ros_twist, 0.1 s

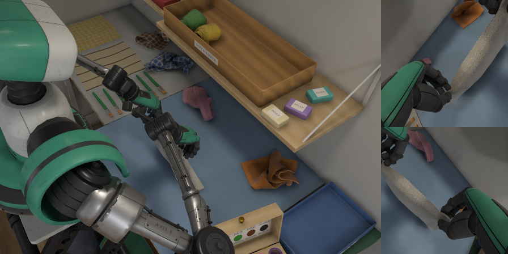R 341 -69 201, -9 -3 -100, 95 29 -10, 0, tips 15 42 123, 21 56 125, 4 55 125, -13 51 121, -28 54 109. L 340 119 167, -9 2 -100, -95 30 9, 1, tips 16 -42 123, 21 -58 125, 4 -57 125, -12 -52 122, -28 -54 109. Base. Camera -26 -653 1092, 38 55 -75, 83 -56 1

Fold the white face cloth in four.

right_twist: {linear: {x: 0.014, y: -0.001, z: 0.095}, angular: {x: -0.04, y: 0.13, z: 0.00}}
right_gripper: {position: 0.000}
right_thumb: {thumb_x: 0.000, thumb_y: 0.000, thumb_z: 0.000}
right_index: {index_x: 0.000, index_y: 0.000, index_z: 0.000}
right_middle: {middle_x: 0.000, middle_y: 0.000, middle_z: 0.000}
right_ring: {ring_x: 0.000, ring_y: 0.000, ring_z: 0.000}
right_little: {little_x: 0.000, little_y: 0.000, little_z: 0.000}
left_twist: {linear: {x: 0.012, y: 0.002, z: 0.095}, angular: {x: 0.07, y: 0.16, z: 0.00}}
left_gripper: {position: 0.000}
left_thumb: {thumb_x: 0.000, thumb_y: 0.000, thumb_z: 0.000}
left_index: {index_x: 0.000, index_y: 0.000, index_z: 0.000}
left_middle: {middle_x: 0.000, middle_y: 0.000, middle_z: 0.000}
left_ring: {ring_x: 0.000, ring_y: 0.000, ring_z: 0.000}
left_little: {little_x: 0.000, little_y: 0.000, little_z: 0.000}
cmd_vel: {linear: {x: 0.000, y: 0.000}, angular: {z: 0.00}}
